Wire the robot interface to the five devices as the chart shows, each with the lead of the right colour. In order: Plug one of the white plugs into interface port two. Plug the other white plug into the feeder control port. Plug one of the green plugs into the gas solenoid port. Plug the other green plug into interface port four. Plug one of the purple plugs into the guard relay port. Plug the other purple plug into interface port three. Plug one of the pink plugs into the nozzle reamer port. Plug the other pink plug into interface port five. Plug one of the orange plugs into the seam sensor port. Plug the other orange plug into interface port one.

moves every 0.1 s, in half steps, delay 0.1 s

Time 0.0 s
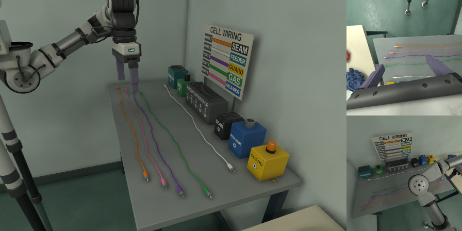C528 R464562412501600500450500587110e425526492

hold
B504502501
B516507503
B531514505
B544520507
B551523509
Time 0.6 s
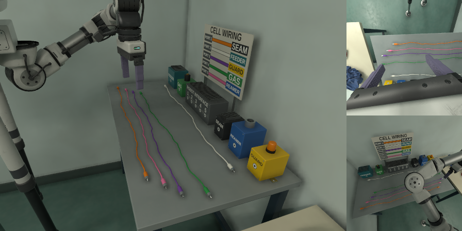C528 R470561423501600500449500586110e431526503

B551523509
B543520508
B530514505
B514507503
hold
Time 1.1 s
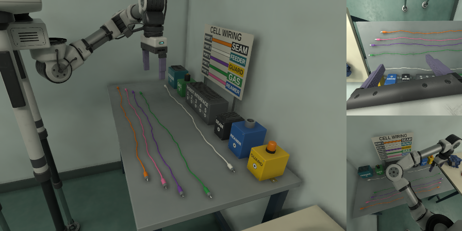C528 R482562445500600499447501585110e441527523

hold
hold
hold
hold
hold
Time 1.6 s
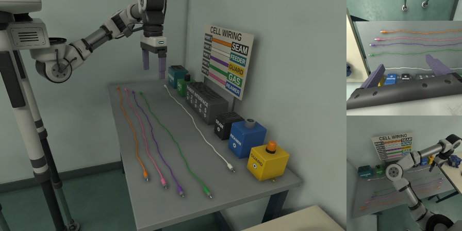C528 R482562444501600500447500585110e441526522

hold
E505501
E520503
E535504
E538505
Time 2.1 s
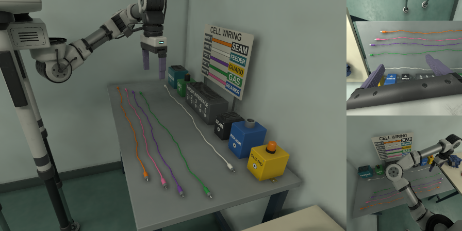C528 R482561444501600500447500585110e441526522

hold
hold
hold
hold
hold
hold
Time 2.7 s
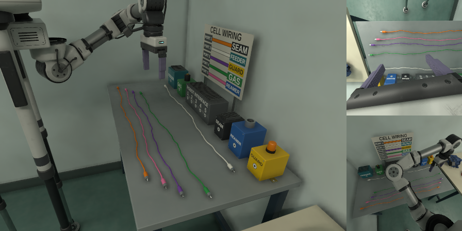C528 R482562444501600500447500585110e441526522

hold
R509512497499494504497
R523524493496486507490
R541542486492478512500
R551554481489472513483
R557562481487466514500
R560564480485464514493
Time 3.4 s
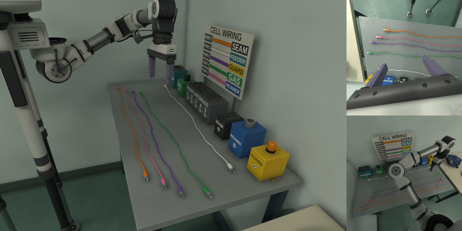C528 R490570441493600494434500575093e447533519

R561564481483464513500
R560564478483464513493
R562564479481464513500
R562564479482464511492
R561566481480464508500
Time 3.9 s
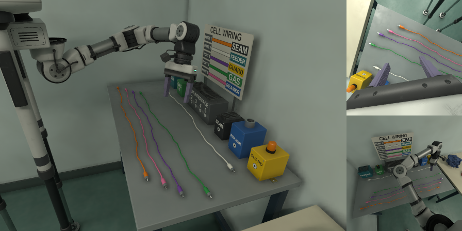C528 R505587436485596475414500551073e454546516

R561564481481464506493
R561564481479464506500
R562562479477466505493
R561564481477464505500
R563564481478464503493
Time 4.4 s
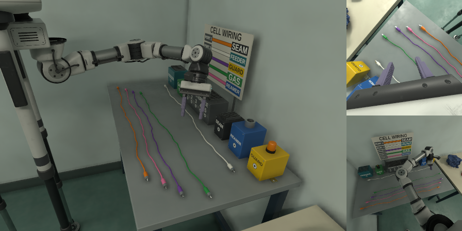C528 R521603430489589455403500523057e457560515

R563564481478464501500
R563564481479464499493
R561564481477464499500
R561562481478464497493
R561560483479466495500
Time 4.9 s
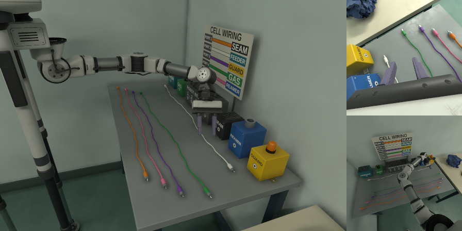C528 R536620426504579438400499492037e458575513

R556554483480468495500
R544542488485474495500
R530528491491482497500
R516512497495490496500
R504504499499496497497
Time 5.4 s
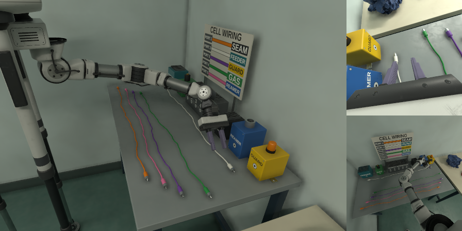C528 R547631423521570432404499470036e457584510

R500500500
R500500500500500500500
hold
hold
hold
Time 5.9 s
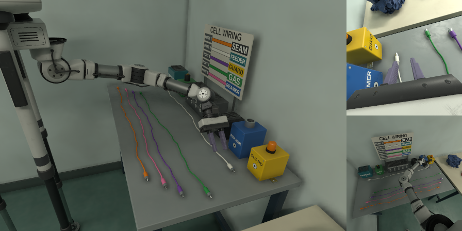C528 R547631422522569431405500470033e457584511

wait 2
R514510490
R528524480
R541540467
R545546467
R535544472
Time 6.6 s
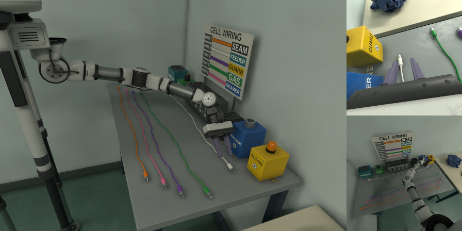C528 R554638417521570431405500470033e462587500

R522538484
R511534493
R504528499
R500520500
hold
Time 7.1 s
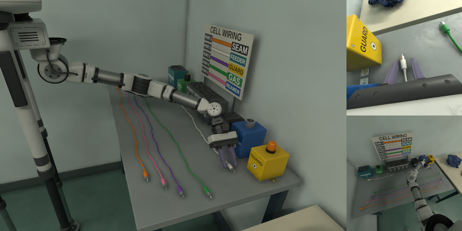C528 R557646415522569431405500470033e463591493

hold
R500500500500500500467
hold
hold
hold
hold
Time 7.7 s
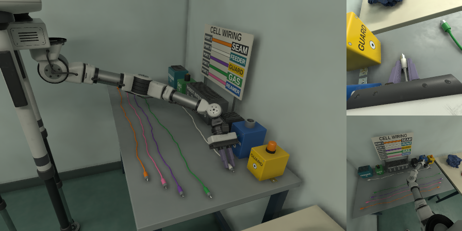C528 R557646415522569431405500470014e463591493

hold
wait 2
R498480499
R496456499500496500500
R485428495500488500500
R470414494500478500500
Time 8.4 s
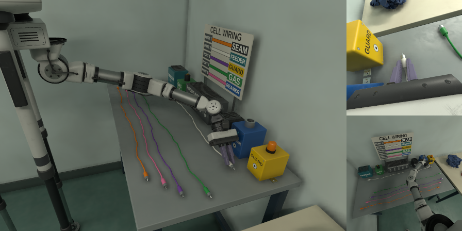C528 R556638414524569432406500466013e462587498

R458412513500470500500
R449422540499466502500
R445450570499464502500e449414601
R445476593499464502500
R447494607499466502500
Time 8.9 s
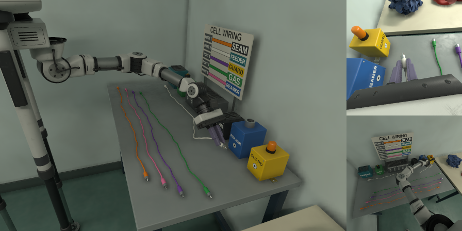C528 R544622427543569442420501441013e453567522

R451500608499468502500
R453500609499468502500
R455500609499468502500
R453500609502468501500
R453500609502468501500
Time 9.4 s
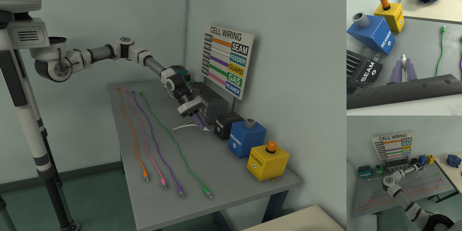C528 R532622454557569456439500421013e434557540

R453500609500468500500
R455502609499468502500
R457502610500468500500e414506543
R458502611500466500500
R460504613500466500500
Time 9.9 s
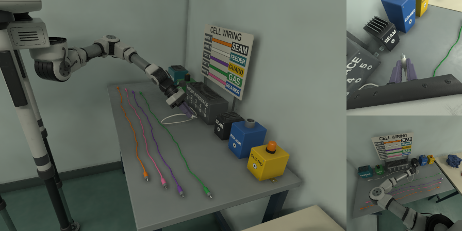C528 R521622482567569474464500407013e412559552

R464504614500468500500e420510526
R467510616501468503500
R470510614501468503500
R472512615500468500500e434516514
R476512616500468500500e440512509
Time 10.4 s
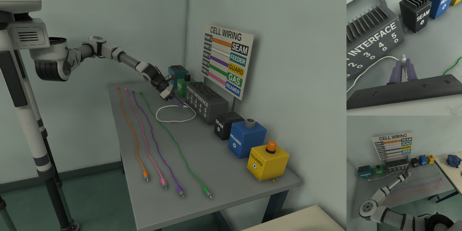C528 R513624511571570493491500400013e393562558

R477516617500468500500e445514507
R481516614500468500500e456518504
R490520604500468500500e474524502
R504526588502470501500
R525538563502474501500
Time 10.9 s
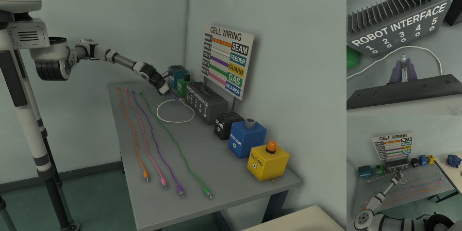C528 R510629538570570513518499402013e384567559

R540540539502478501500
R541538522500482500500
R533530513500486500500
R521516507500492500500
hold
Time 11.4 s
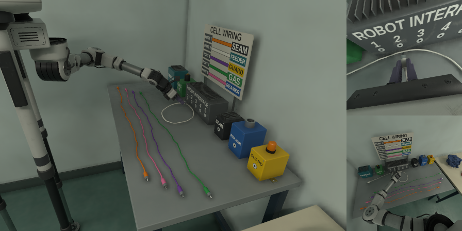C528 R518637545568570523532500405013e393576557

hold
hold
hold
hold
hold
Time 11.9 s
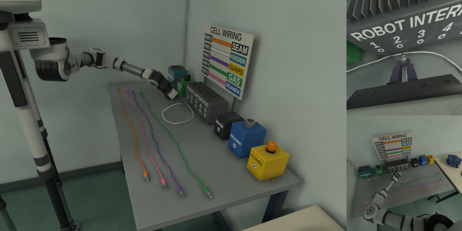C528 R518637545568570523532500405013e393576557

hold
hold
hold
hold
hold
hold
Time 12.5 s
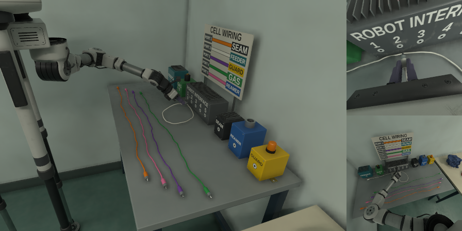C528 R518637544568570523532500405013e393576557

R510500508501498498500e513494498
R522500516e518496498
R527498515
R524498510
R518498508
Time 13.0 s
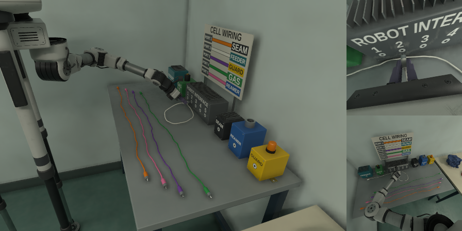C528 R523637547568569524533500406013e397575556

R518500508
R518500508
R520500509
hold
hold
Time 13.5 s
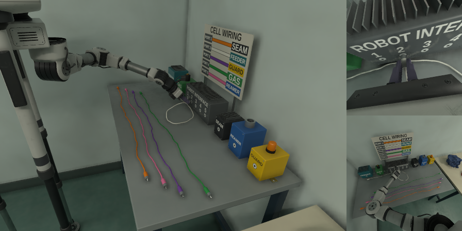C528 R526637548567570523533500406013e400575556

hold
hold
hold
hold
hold
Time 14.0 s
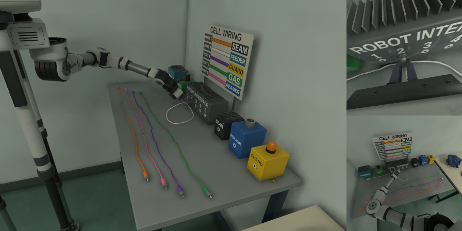C528 R526637548567570523533500405013e400575556

R504500501
R500500500
R498500499
hold
R498498499
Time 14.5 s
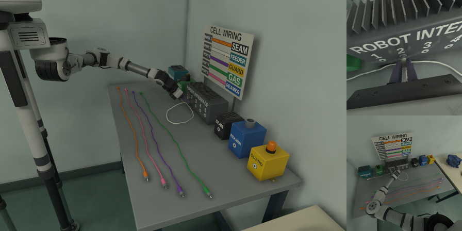C528 R526637548568569523533500406013e399576556

hold
hold
hold
hold
hold
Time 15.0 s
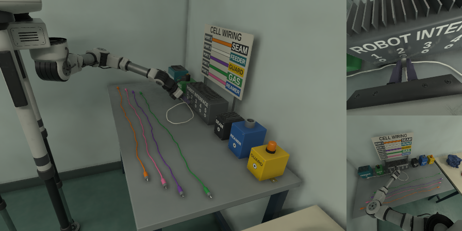C528 R526637548568569523533500406013e399576556

hold
hold
R496498499500500500519
hold
hold
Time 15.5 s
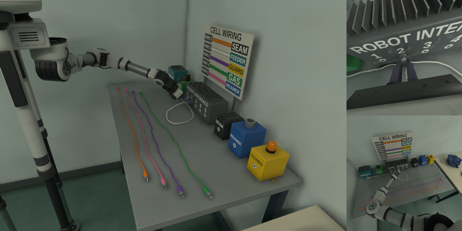C528 R526637548568569523533500406021e399576556

hold
hold
hold
R492482497
R480464495
R458448492500498500500e465460509
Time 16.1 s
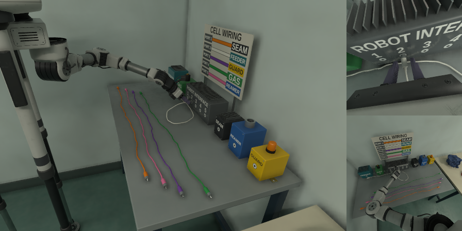C528 R524634548568569523533500405032e397574557

R439448494500496500500
R435458531500486500500
R441476575500474500500
R455494607499466502500e463498502
R465502617499464502500e478496501
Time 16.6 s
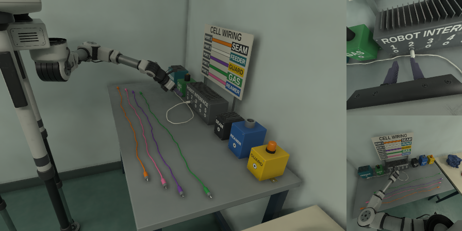C528 R510625556565569532544500410032e384568559

R468504620500464500500e487500500
R467506618500464500500e489504501
R469506618500464500500e500506500
R469506618502464501500
R469504618502464501500
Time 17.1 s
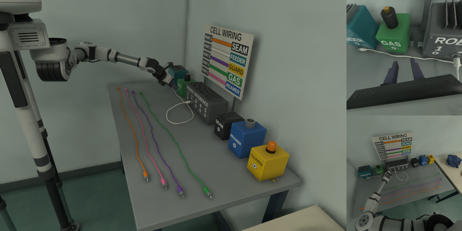C528 R503626586552570550570500428032e383569559

R467510616500464500500
R469512616500464500500
R470518614500464500500e530510498
R469524610502466501500
R472526600502468501500
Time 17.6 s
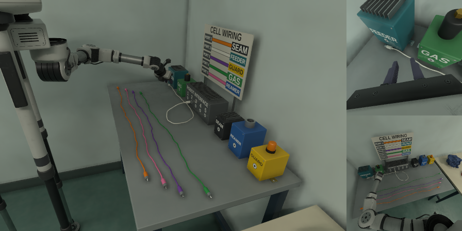C528 R495629615534570563588499453032e388572558

R478524577500476500500
R487516551500484500500
R494508525502492501500
R497502509
hold
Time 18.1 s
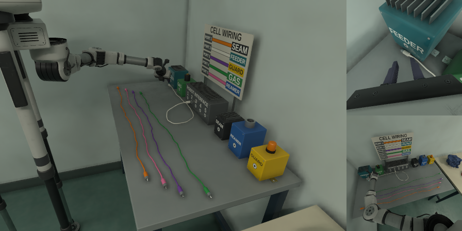C528 R491633630523569568595500467032e394575557

R500500500500500500500
hold
hold
R511504493500506500503
R520508486500512500500
R530512481500518500500
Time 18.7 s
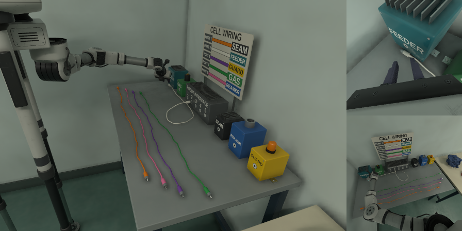C528 R493634629526569567593500464032e394576557

R535514478500522500500
R536516476500524500500
R536516476500524500500
R534516480500522500500
R532516481499518497500
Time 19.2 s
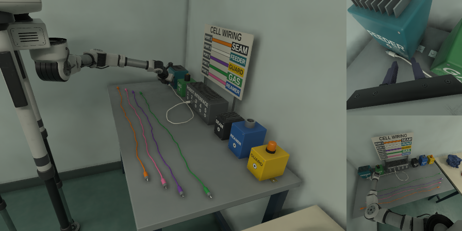C528 R501638623538570561585501447035e395578557

R522518486499514497500
R513518492500508500500
R507520498
R506522500500502500500
R504524501
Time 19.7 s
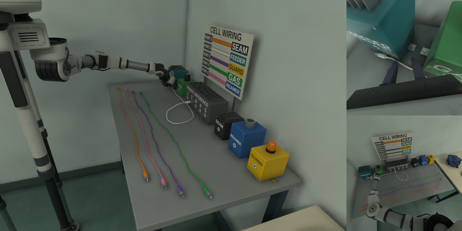C528 R505642621542570558581500441035e397580556

R502520501
R502512501
hold
hold
R500500500500500500465
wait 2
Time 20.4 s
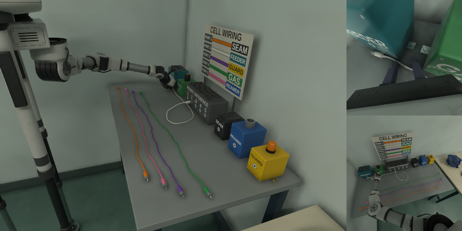C528 R505645621543569558581500441035e398582555

hold
hold
hold
hold
hold
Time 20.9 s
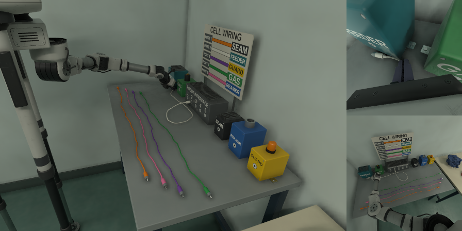C528 R505645622542570558581500441003e398582555

hold
hold
R486498491500498500500
R468496483
R451494477500496500500e442488510
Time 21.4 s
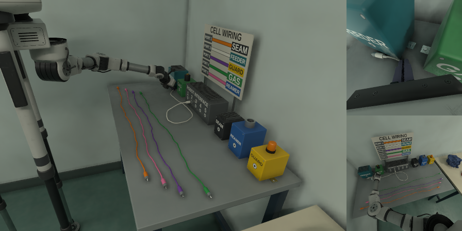C528 R504645620542569558581500442003e395582556

R443496476500494500500
R437498474500492500500
R432502475500490500500
R429502474500490500500
R431502474500490500500
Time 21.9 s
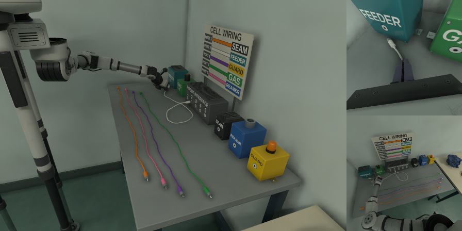C528 R488644614539569561585500447003e378581557

R442502478499492502500e448494497
R457502483499494502531
R478500490
R491502497
hold
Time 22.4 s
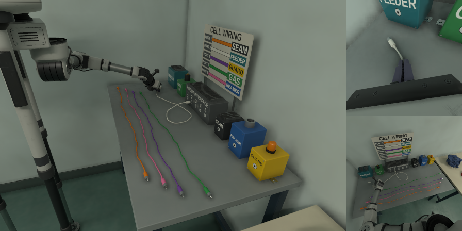C528 R477645610535569563587500451016e370581557

hold
hold
hold
hold
hold
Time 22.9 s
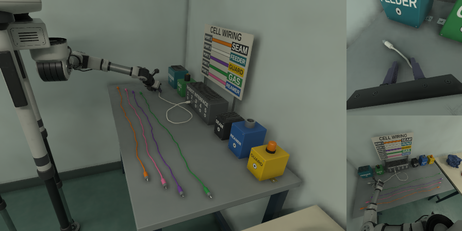C528 R477645610535569563587500451034e370581557

hold
hold
hold
hold
hold
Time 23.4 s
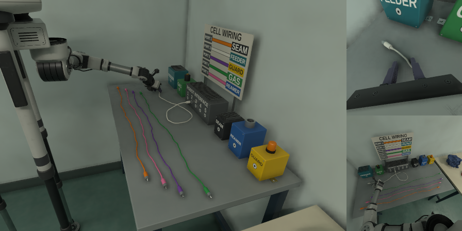C528 R477645610535569563587500451034e370581557

R500478500
R500458500500498500500
R501446504500488500500
R503452509500478500500
R504466514500468500500
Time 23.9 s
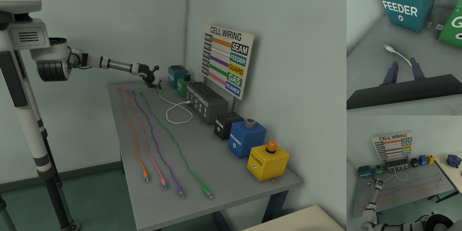C528 R477637611532569564589500455034e371577558

R503482516500462500500
R503494516500458500500
R505498516500458500500e563500500
R504500518499458502500
R502500518499458502500
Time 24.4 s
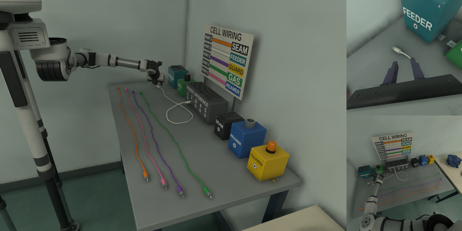C528 R478633615509570571599500487034e386577558

R503500516500458500500
R502500513500462500500
R503500509502472501500
R502500507502482501500
R501500503500490500500
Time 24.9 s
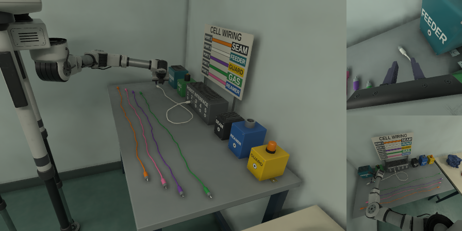C528 R479633618487569571598500518034e399578556

hold
hold
hold
hold
hold
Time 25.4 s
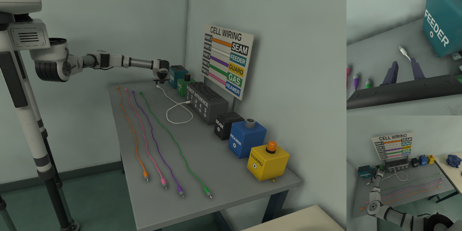C528 R479633618485570570598500521034e400578556

hold
hold
hold
hold
hold
